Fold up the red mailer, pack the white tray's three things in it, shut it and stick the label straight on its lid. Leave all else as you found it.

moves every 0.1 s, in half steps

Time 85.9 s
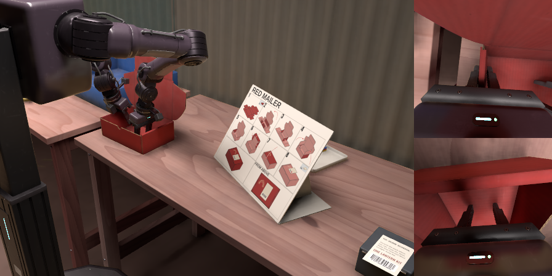C527 R439681604485598514434500425045e491574545 L419677638529591530575498434017e341574648

hold
L500500500
L500496500
L500494500
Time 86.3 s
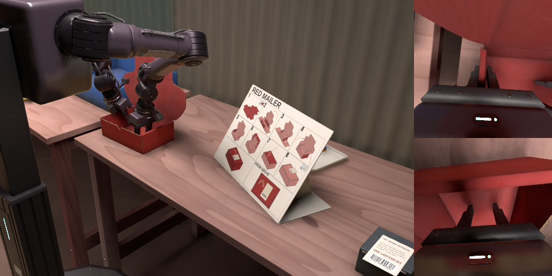C527 R439681604484598514434500425045e491574545 L419677638528591530575499434016e341574648

L500492500
L502490499
L502488499
L502488499
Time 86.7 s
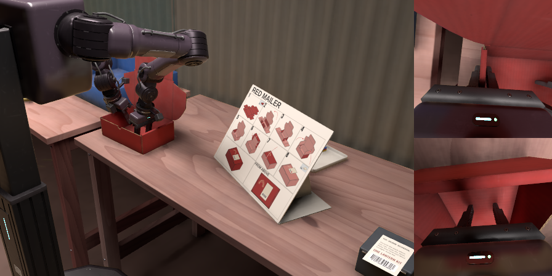C527 R439681604484598514434500425045e491574545 L419677638527591531575500434014e341574648

hold
hold
L502492499502500499495
hold
L501494497502500499495
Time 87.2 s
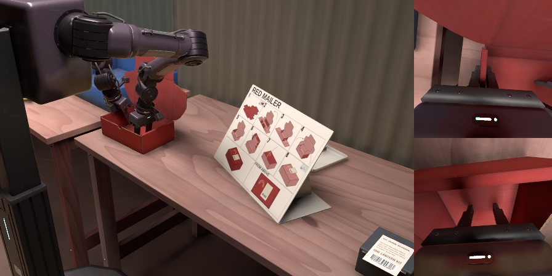C527 R439681604484598514434500425045e491574545 L419676638527591532575500434014e341573648

hold
hold
hold
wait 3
L503498497
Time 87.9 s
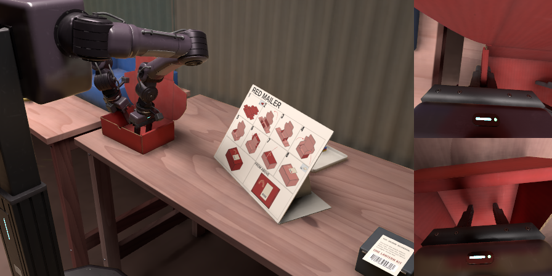C527 R439681604484598514434500425045e491574545 L419676639527591532576501434010e342574648

L503506497
L502510495
L502512495
L502520495e511506500
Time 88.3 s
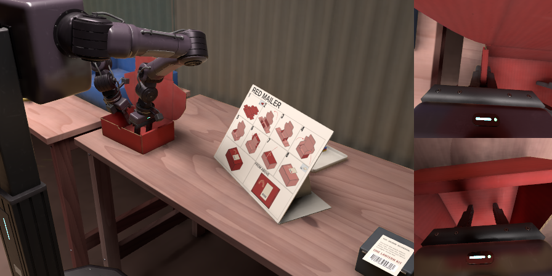C527 R439681604485598514434500425045e491574545 L419677639528590532575500434010e342574648

L500528496e513508499
L500536496
L500542496
L499536494
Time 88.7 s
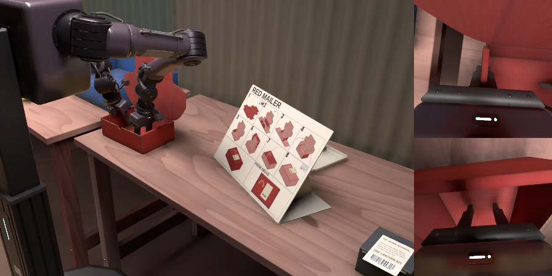C527 R439681604485598514434501425044e491574545 L419679639528590533576501435010e343575648

hold
hold
L503502501500500500500
hold
